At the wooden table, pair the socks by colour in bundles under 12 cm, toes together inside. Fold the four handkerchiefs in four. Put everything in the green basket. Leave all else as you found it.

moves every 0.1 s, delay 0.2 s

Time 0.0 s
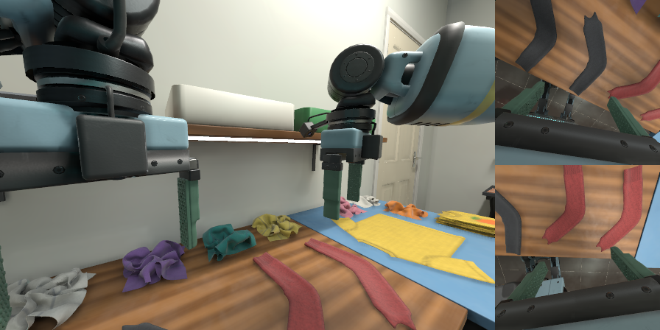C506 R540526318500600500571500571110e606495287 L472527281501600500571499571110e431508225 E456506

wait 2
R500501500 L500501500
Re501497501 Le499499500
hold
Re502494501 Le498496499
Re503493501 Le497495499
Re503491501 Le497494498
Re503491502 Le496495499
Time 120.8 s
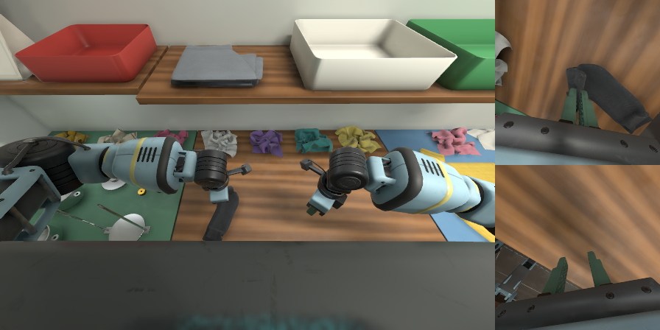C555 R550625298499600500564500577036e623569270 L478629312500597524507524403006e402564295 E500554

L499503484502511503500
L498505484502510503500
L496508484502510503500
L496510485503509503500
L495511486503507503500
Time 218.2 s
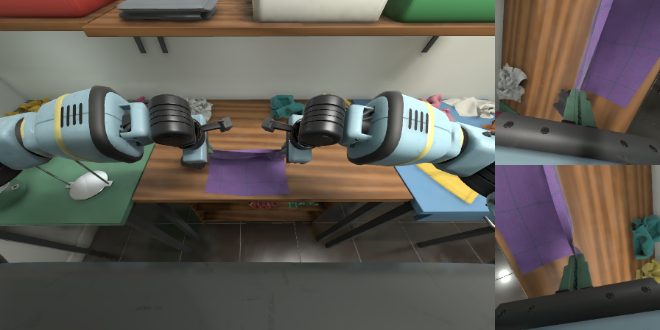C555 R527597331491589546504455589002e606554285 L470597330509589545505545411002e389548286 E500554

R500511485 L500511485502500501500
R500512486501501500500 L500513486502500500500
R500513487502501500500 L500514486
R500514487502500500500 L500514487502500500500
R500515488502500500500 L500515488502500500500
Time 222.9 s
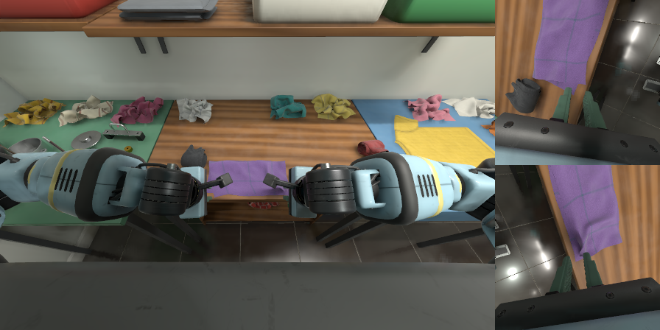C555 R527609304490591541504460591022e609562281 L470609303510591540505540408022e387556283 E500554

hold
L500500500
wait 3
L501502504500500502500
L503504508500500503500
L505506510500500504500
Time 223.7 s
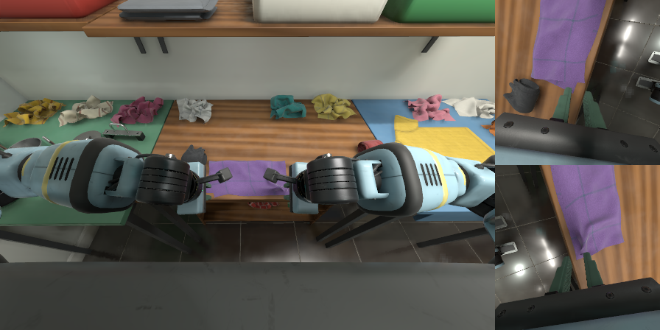C555 R527608303490592537504463593022e609562281 L470608303509592537504537407022e388555284 E500554

L505508512500500505500
L506511511500500505500e516500510
L505513508500500504500
L504512505501500503500
L503511502
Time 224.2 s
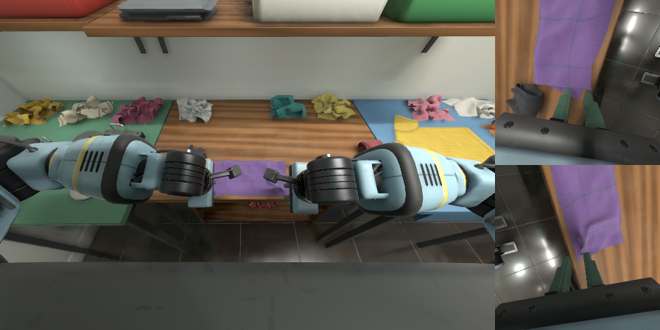C555 R527608303490592537504463593022e609562281 L473612308501593537501537407022e395556288 E500554

L502510500
L502507500
L501504500
hold
hold
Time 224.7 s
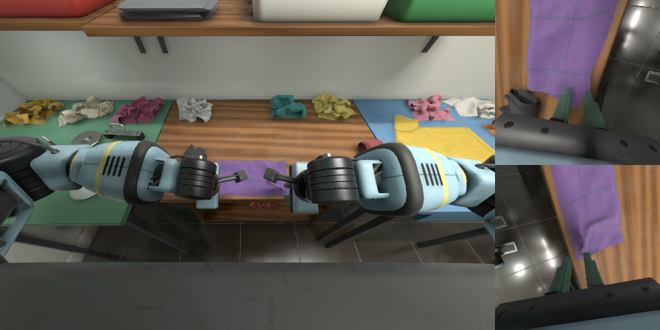C555 R527608303490592537504463593022e609561281 L474617309500593538500538407022e397558289 E500554

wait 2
L500501500
hold
L500502500
hold
L500501500
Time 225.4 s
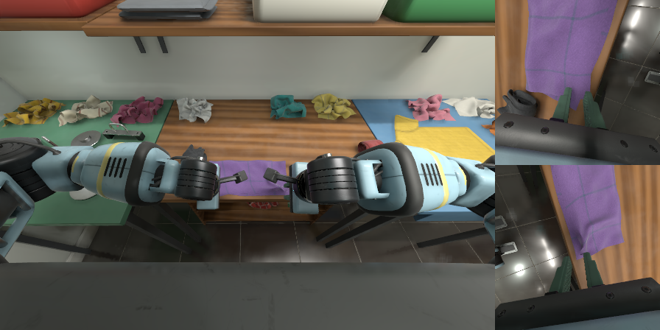C555 R527608303490592537504463593022e609561281 L474618309500593538500538407022e397559289 E500554

L500501500
L500502500
hold
L500502500
L499502500
L497501500
L495501500
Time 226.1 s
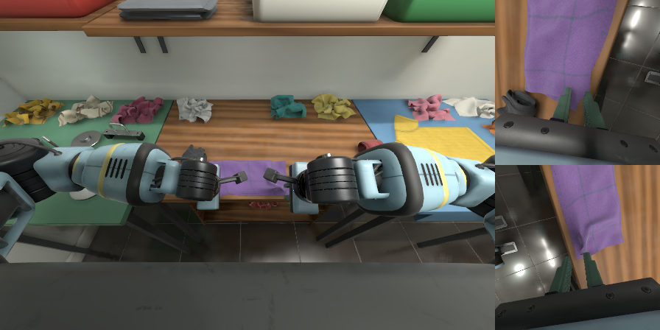C555 R527608303490592537504463593022e609561281 L474618309500593538500538407021e397559289 E500554

L494502501
L493501501
L492501500
L492501500
L493501500
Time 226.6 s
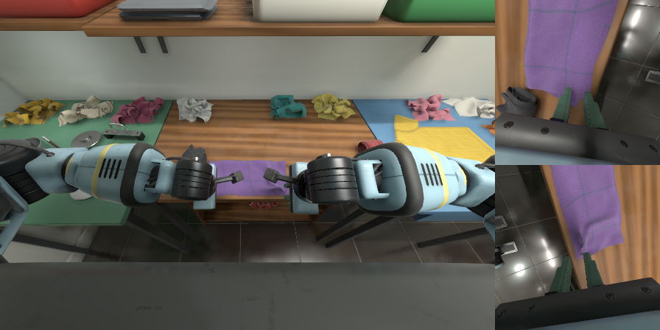C555 R527608303490592537504463593022e609562281 L471618309500593538500538407021e394559287 E500554

L492501501
L492501501
L493501500
L493501500
L494501500
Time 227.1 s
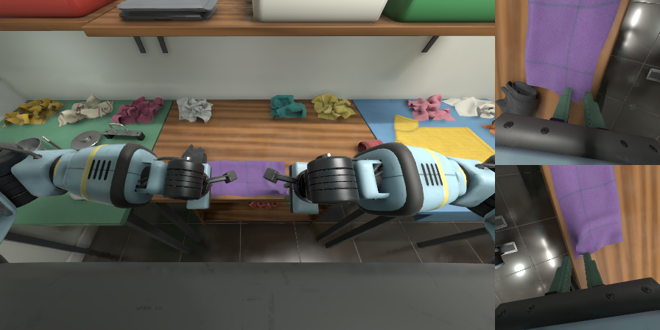C555 R527608303490592537504463593022e609561281 L467618310500593538500538407021e391558285 E500554

L495501500
hold
L498501501
hold
hold
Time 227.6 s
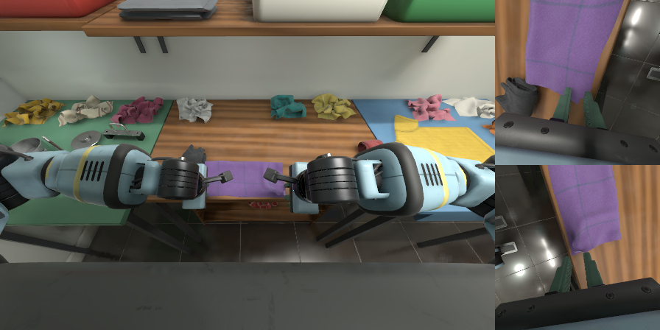C555 R527608303490592537504463593022e609561281 L465618310500593538500538407021e389558284 E500554

hold
R498499502499503500500 L500499500499500500500
R497498503497506500504 L500496500499500500503
R496497505496510500500e489496508 L499491500499500500500
R495497505495512500500 L500488499499500500500
R494498506494514500500 L500488499498499500500
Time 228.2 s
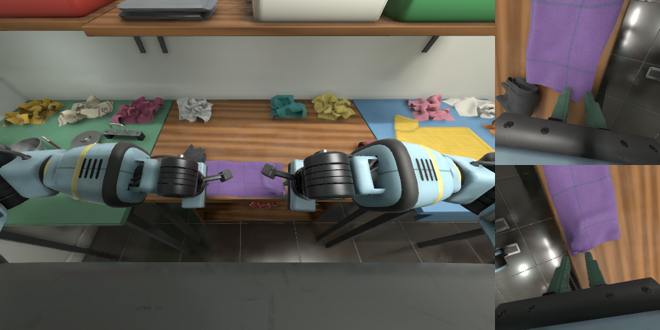C555 R526607304494594535512466593026e606561283 L465617310500593536500536407024e388557284 E500554

R493498507493515500506 L500490500
R492498508494516501500 L500490501498500500500
R491500507495516501505 L499490500498500500503
R490501507496515501500 L496491500498499500500
R488501508496516501504 L493493500498498499500
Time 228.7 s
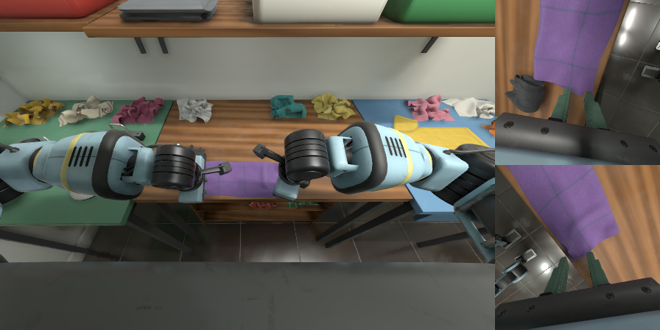C555 R522607308501597524539477589037e598562288 L465611310500594533501533406028e388554285 E500554

R487500509496516502500 L490493501499498499500
R487501508496516503504 L488493501499497499503
R486501508497516503500 L486494502499496499500
R485501508497516503504 L484495502498496499500
R485501508497516504500e485502505 L483494502498496498500
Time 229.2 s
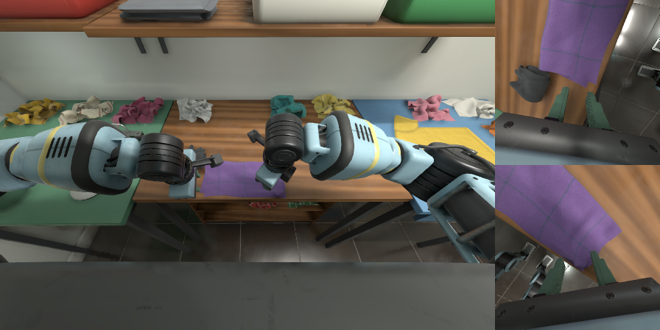C555 R515607313503599516565486575045e588565291 L459607310499595531506531405030e383551281 E500554

R485501508497516504504 L482495502498496498504
R485501508498516503500 L482495502499496499500
R485502508498516503505 L483494503499496499500
R486502508497516502500 L484495503498496499500e489492490
R487502508497516502500 L485495502497496499500
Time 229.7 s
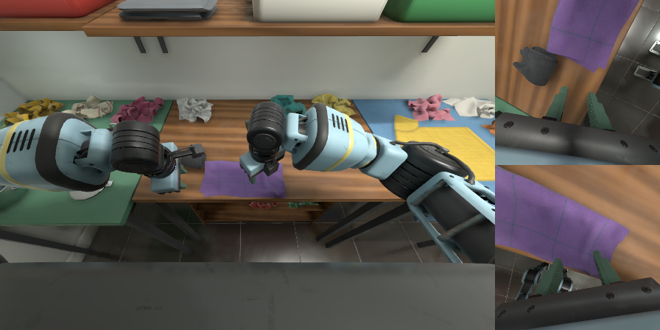C555 R507607317501600510586494551058e580567293 L450604311500596528514528405034e375549274 E500554

R487504507498517502500 L485494503497496499500
R487506506498517501500 L486494504497496499500
R487509505497516501500 L487495504497497499500
R487511505497515501503 L487495504497497499500
R489511505498514501500 L488495505497497500500
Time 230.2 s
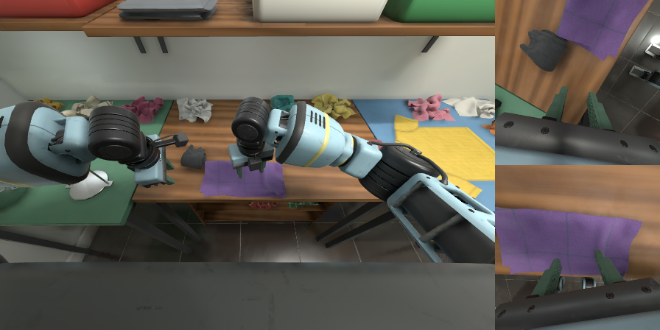C555 R499610321501600504598499522058e571570294 L442601313500597522521522405034e371546270 E500554

R491510504498512500500 L490496504497497500500
R493509503498510500500 L493497503497497500500
R495506502499507500500 L495498502498498500500
R497503501
R499501500
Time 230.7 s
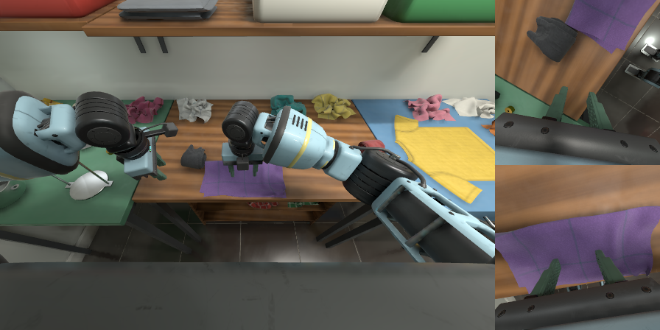C555 R495615323501600500600499501061e564572293 L437599315500599517526517405034e369545268 E500554

L500500500
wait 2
R501503499
R502506498
R502508497500500501500
R502507498e505501499
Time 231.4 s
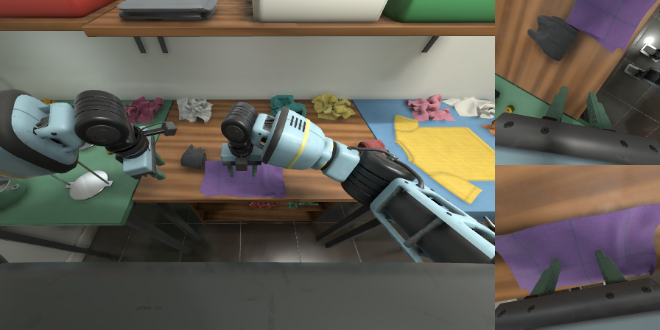C555 R495616323501600500600499501061e565573293 L437599315499599517526517405034e369545268 E500554

R501504499
hold
hold
R500501500
R500502500
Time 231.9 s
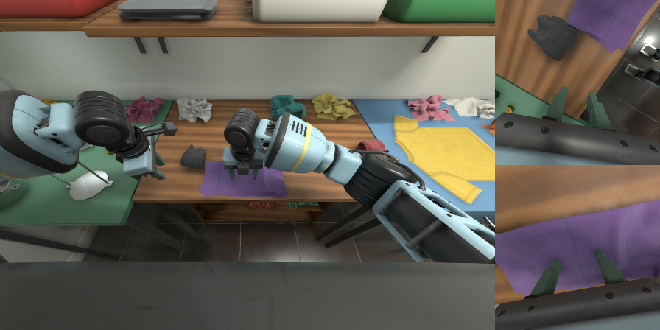C555 R495619322500600500600500500061e566574292 L437599315499599517527517405034e369545268 E500554

R500503500
R500504500
R500504500
R500504500
hold
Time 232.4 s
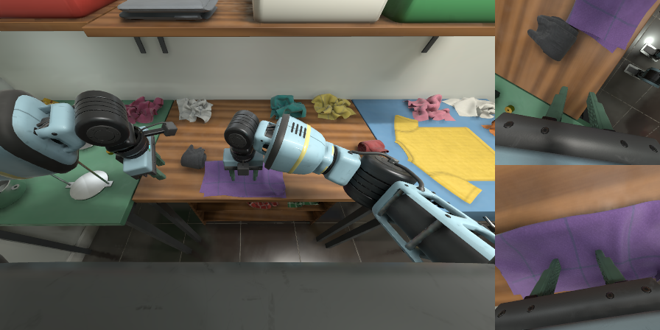C555 R495620322500600500600500501061e566574292 L437599315499599517526517405034e369545268 E500554

R501504500
hold
hold
R500504500500500500495
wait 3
R500504500500500500494
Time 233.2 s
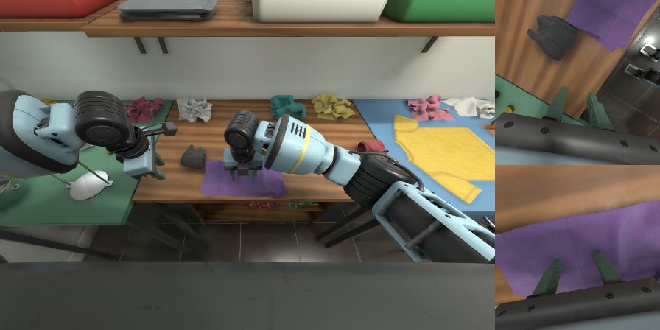C555 R495620322500600500600500501057e566574292 L437599315499599517526517405034e369545268 E500554

hold
hold
R500503500
R500503500500500500494
hold
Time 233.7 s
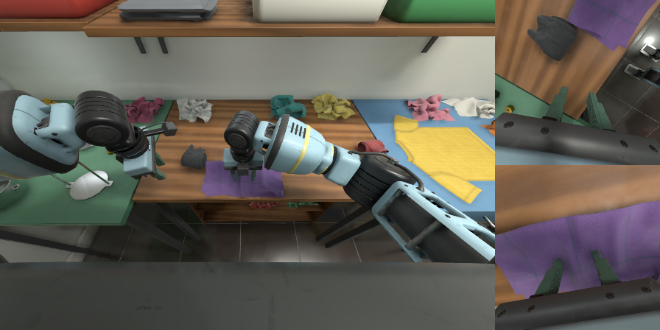C555 R495620322500600500600500501051e566574292 L437599315499599517526517405034e369545268 E500554

R501504500
hold
R500504500500501500495
hold
hold
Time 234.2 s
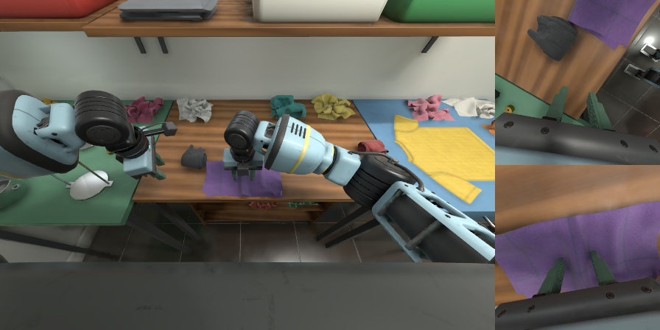C555 R495620322499600500600501500041e566574292 L437599315499599517526517405034e369545268 E500554

hold
R500503500500500500494
hold
R500504500
hold
R500504500500500500494
hold
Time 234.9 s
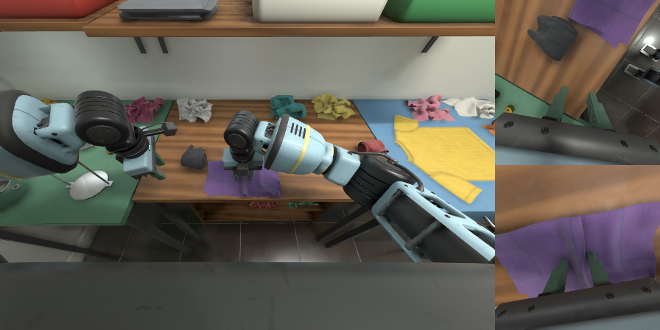C555 R495620322499600500600501500035e566574292 L437599315499599517526517405034e369545268 E500554

hold
hold
R500503500500500500495
hold
R500504499500500500497
hold
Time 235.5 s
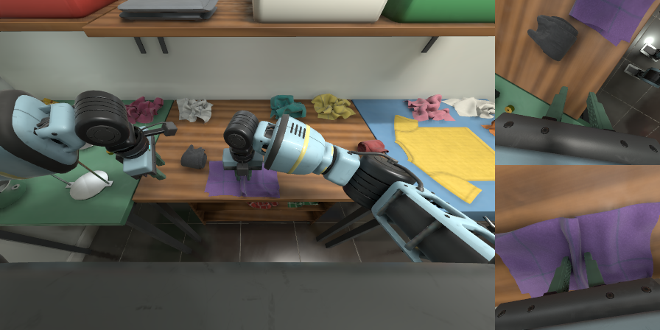C555 R495620322499600500600501500024e566574292 L437599315499599517526517405034e369545268 E500554

R500504500500500500497
hold
R500504500499500500497
hold
R500503500500500500496
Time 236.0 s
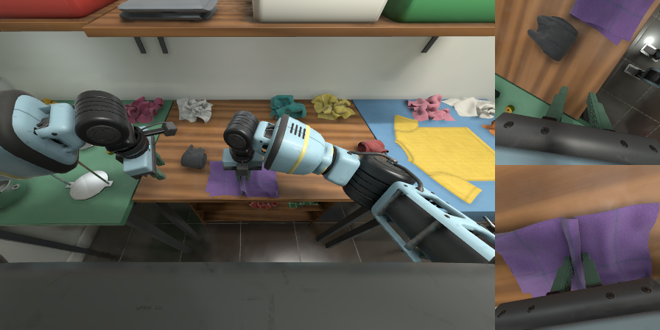C555 R495620322499600501600501500017e565574292 L437599315499599517526517405034e369545268 E500554

hold
R500504500
hold
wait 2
R500504500500500499493
R500504500500500500493
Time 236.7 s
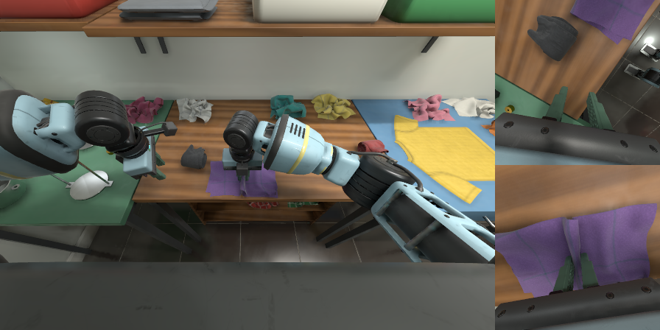C555 R495620322499600500600501500014e565574292 L437599315499599517526517405034e369545268 E500554

R501504500500500500493
hold
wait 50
R500500500
R501496500
R501490500500500500495
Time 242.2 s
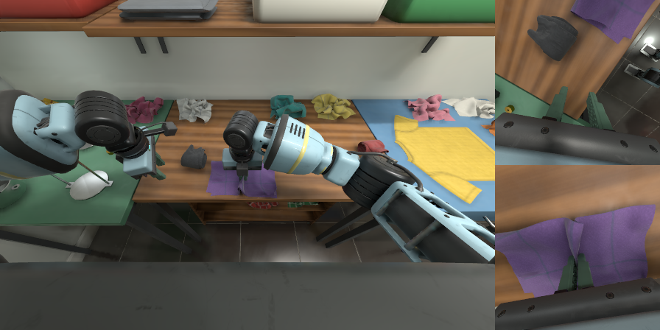C555 R495620322500600500600500500003e565574292 L437599315499599517526517405034e369545268 E500554

R501485500
R501482500
R501482500e501486506
R501484500e502483507
R501486500e502485506
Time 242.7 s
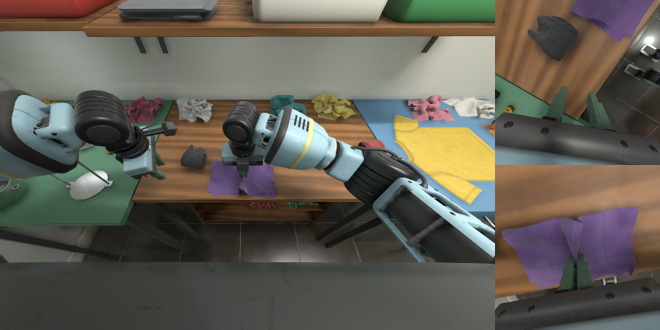C555 R495612322500600500600500500003e566570294 L437599315499599517526517405034e369545268 E500554

R500489499499500500500
R500493499
R500496500
hold
hold
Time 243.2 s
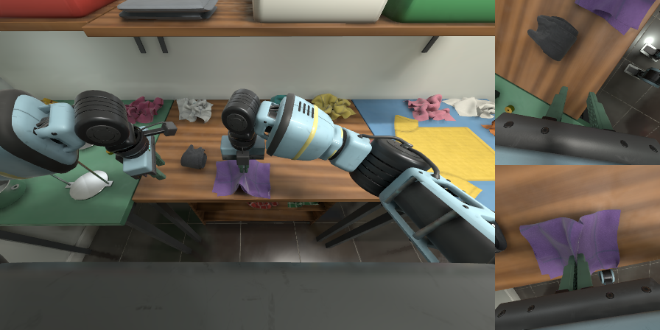C555 R495607322500600500600500500002e567566296 L437599315499599517526517405034e369545268 E500554

hold
R500496500501500500500e501494502
R500490501e501487504
R500484501502500500500e503483505
R500481501503500500500e503483504
R501478501e504481504
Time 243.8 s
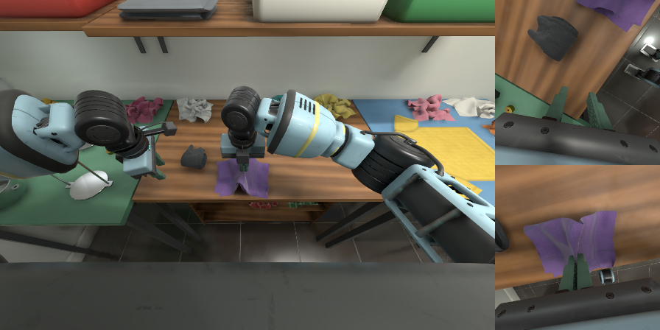C555 R495604322500600501600500500002e567561297 L437599315499599517526517405034e369545268 E500554

R502477501502500500500e504477505
R504478501503501500500e505480504
R505478501503501500500e506484502
R507481500502500500500e508483501
R509484500e510480501
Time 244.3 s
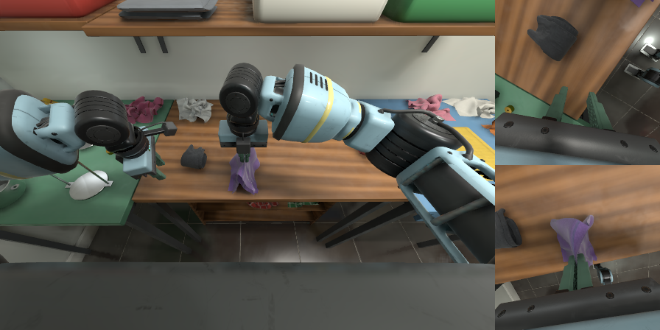C555 R497592322500600506600500500002e570550299 L437599315499599517526517405034e369545268 E500554

R508488501501500500500e510485500
R506492501
R503496500
hold
hold
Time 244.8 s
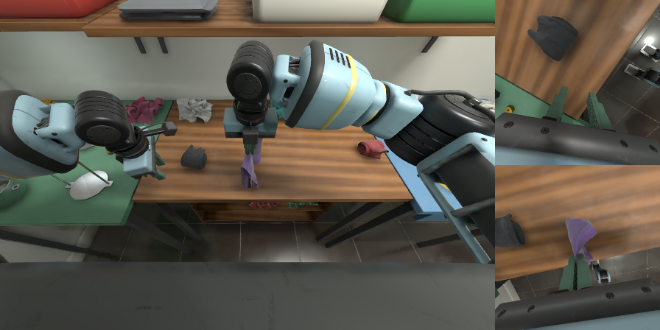C555 R500585323500600509600500500002e574545299 L437599315499599517526517405034e369545268 E500554

hold
hold
hold
hold
hold
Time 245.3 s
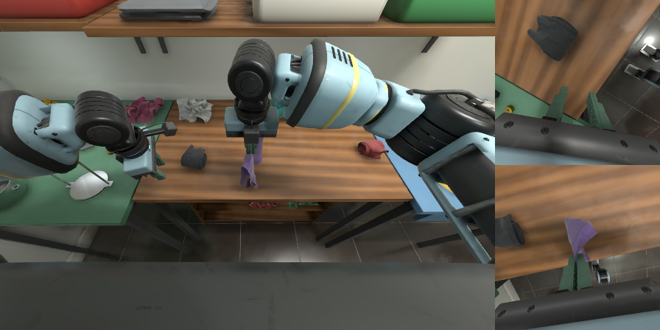C555 R501585322500600509600500500002e574545299 L437599315499599517526517405034e369545268 E500554

hold
hold
hold
hold
hold
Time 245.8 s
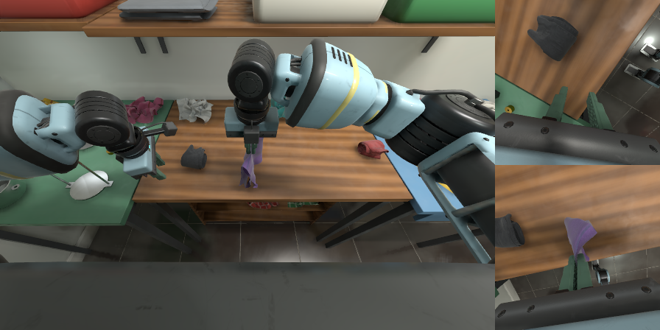C555 R501585322500600508600500500002e574545299 L437599315499599517526517405034e369545268 E500554

hold
hold
hold
hold
hold
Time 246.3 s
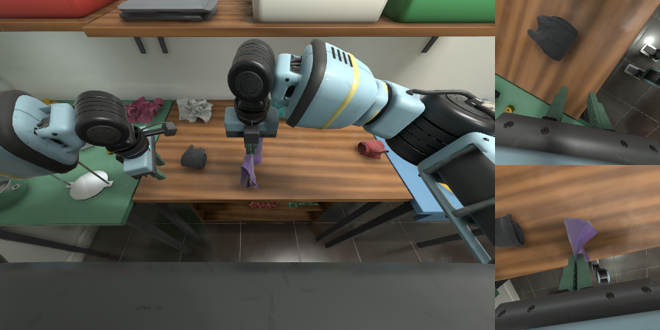C555 R501585322500600508600500500002e574545299 L437599315499599517526517405034e369545268 E500554

hold
R501499500
R505499500
R511499500500500501500
R518499499
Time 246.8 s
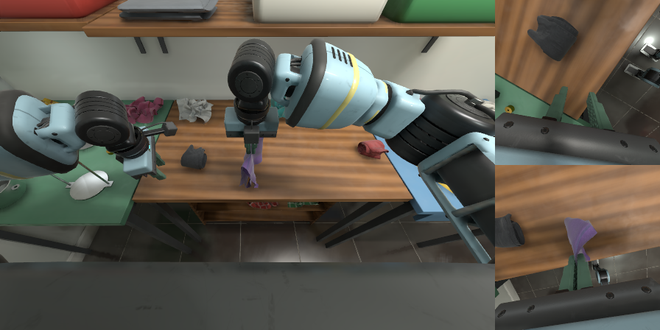C555 R501585322500600509600500500002e575545299 L437599315499599517526517405034e369545268 E500554

R524499499499500502500
R527499499
R529499499499499502500
R529499499499499502500
R529500500499500502500
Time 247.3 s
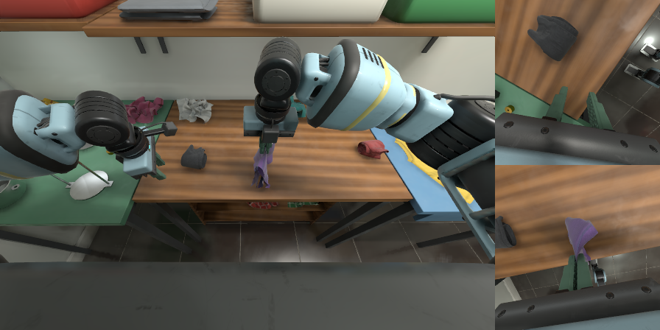C555 R513584322497600508600503500002e588546295 L437599315499599517526517405034e369545268 E500554

R528500500499500502500
R529500499499500502500e529500486
R529500499499500503500e528499485
R529499500499500503500
R529500500498500502500
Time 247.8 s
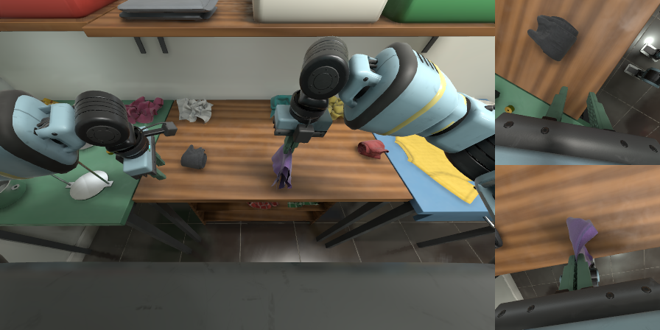C555 R529584322493600506600507500002e603547288 L437599315500599517526517405034e369545268 E500554

R529501500498500502500
R530501499498500503500
R530501499498500503500
R529501500498499502500
R529501500499500502500
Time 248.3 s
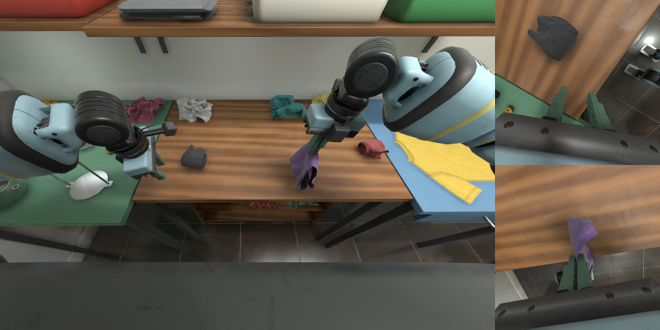C555 R545584321487599503599513500002e616548279 L437599315500599517526517405034e369545268 E500554

R529501500499500503500
R529502499499500504500
R528503500499500504500
R527503500499500504500e516497480
R526506500499500505500
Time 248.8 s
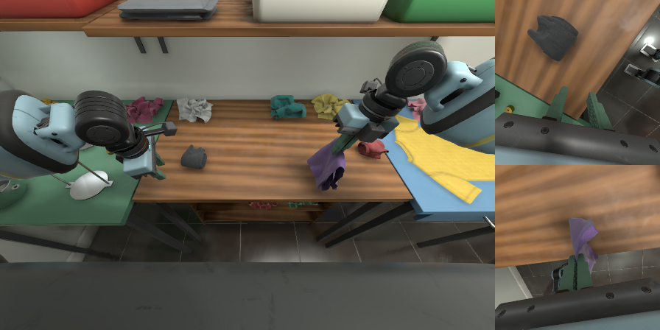C555 R561585321482598501598518500002e626549268 L437599315499599517526517405034e369545268 E500554

R525509500500500506500
R525513500500500507500
R524516500500500508500
R523517500500500508500
R524517500500500508500
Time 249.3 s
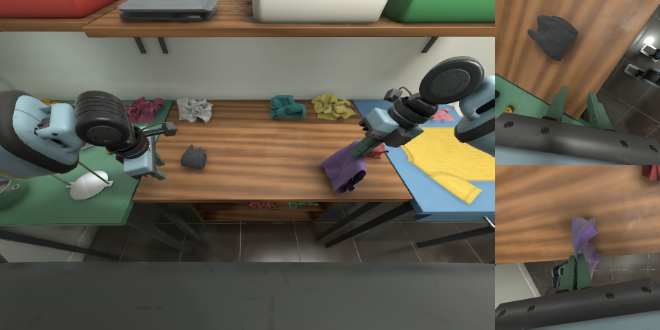C555 R575590321470596500596530500002e634550257 L437599315499599517526517405034e369545268 E500554

R523516500500500508500
R523517500500500507500
R522518500501500507500
R522518500500500507500
R522517500500500506500
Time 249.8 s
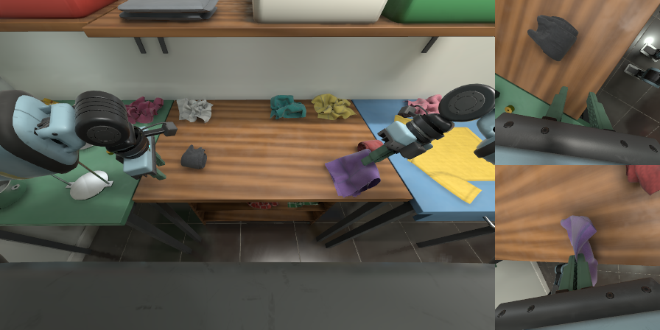C555 R588600321457590500590543501002e637552248 L437599315499599517526517405034e369545268 E500554

R522517500500501506500
R523516500500501506500
R524514500500500506500
R525513499500500506500
R526512499500500506500
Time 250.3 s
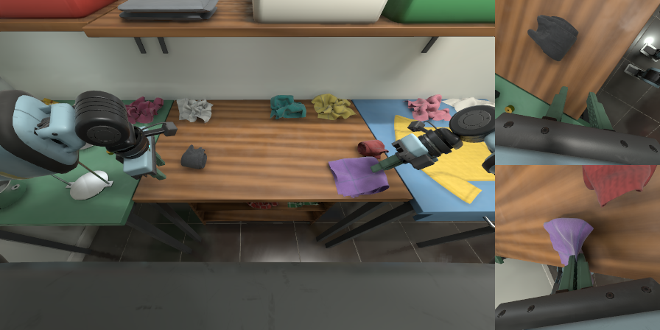C555 R600609321446584501584554500002e638554245 L437599315499599517526517405034e369545268 E500554

R526510500500500505500e498503504
R526509500500500504500e498501506
R524506500500500503500e497504506
R521504500500500502500e497504506
R516503500500500501500
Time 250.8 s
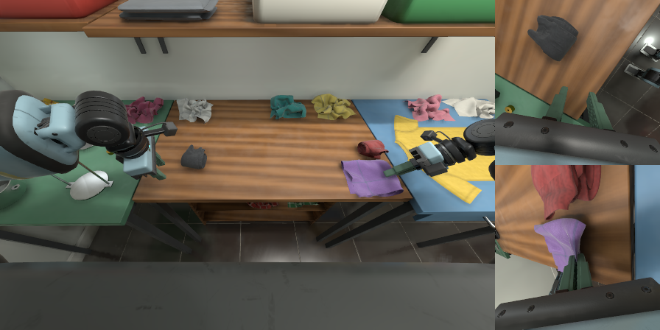C555 R615614321437578501578563500002e637556247 L437599315499599517526517405034e369545268 E500554

R512502500
hold
hold
R500500500
hold
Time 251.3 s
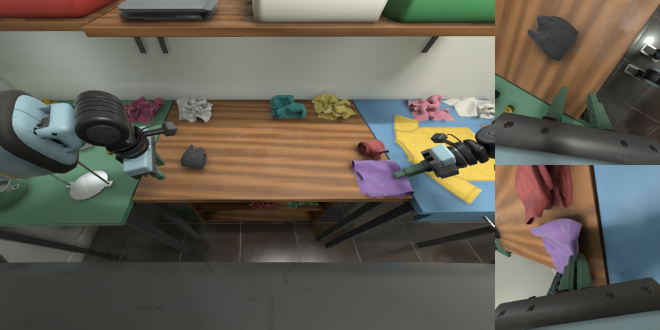C555 R621615321436577501577564501002e636557248 L437599315499599517526517405034e369545268 E500554

hold
hold
R500500501
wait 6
R501502500499500502500
R502503500499500503500
